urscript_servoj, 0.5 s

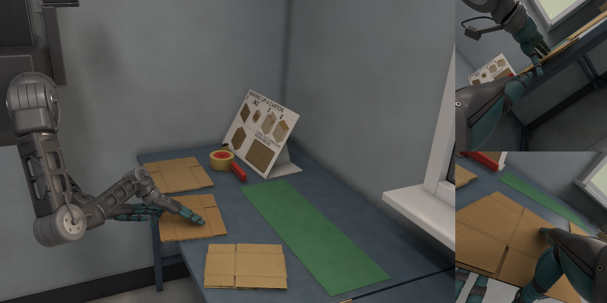R joints 3 36 -48 114 -11 -76 75, 406 -165 790, 1 0 -100, 96 -29 1, 96, tips 21 -23 117, 26 145 95, 1 158 96, -16 151 89. L joints -14 4 -64 86 -78 -63 92, 291 -76 741, 45 0 -89, -89 -1 -45, 28, tips 56 -104 75, 27 -142 98, 3 -151 105, -17 -145 97. Torso joints 426. Base. Camera 178 -1431 1652, 29 86 -41, 95 -32 1
servoj([0.0494, 0.6208, -0.8386, 1.9916, -0.1866, -1.3209, 1.3018]) # right
rq_move(0) # right
set_thumb([0.021, -0.023, 0.117]) # right
set_index([0.026, 0.145, 0.095]) # right
set_middle([0.001, 0.158, 0.096]) # right
set_ring([-0.016, 0.151, 0.089]) # right
servoj([-0.2366, 0.0743, -1.1093, 1.5061, -1.3553, -1.0975, 1.6137]) # left
rq_move(181) # left
set_thumb([0.056, -0.104, 0.075]) # left
set_index([0.027, -0.142, 0.098]) # left
set_middle([0.003, -0.151, 0.105]) # left
set_ring([-0.017, -0.145, 0.097]) # left
set_torso([0.426])
set_base([0.000, 0.000, 0.0000])

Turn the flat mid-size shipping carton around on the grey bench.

servoj([0.1280, 0.5755, -0.7892, 1.9300, -0.0061, -1.3786, 1.2118]) # right
set_thumb([0.024, -0.031, 0.115]) # right
set_index([0.030, 0.149, 0.091]) # right
set_middle([0.013, 0.160, 0.092]) # right
set_ring([-0.018, 0.146, 0.097]) # right
servoj([-0.2027, 0.0858, -1.0778, 1.5332, -1.3043, -1.0490, 1.5539]) # left
rq_move(180) # left
set_middle([0.006, -0.157, 0.097]) # left
set_ring([-0.017, -0.144, 0.098]) # left
